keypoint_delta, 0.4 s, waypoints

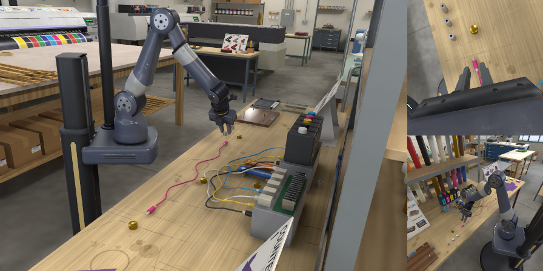R 120 509 1365, 22 87 44, 89 0 -45, 24. Base. Camera 585, 1 37 93, 100 -4 0

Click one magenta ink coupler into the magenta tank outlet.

R504524511496499502497499504
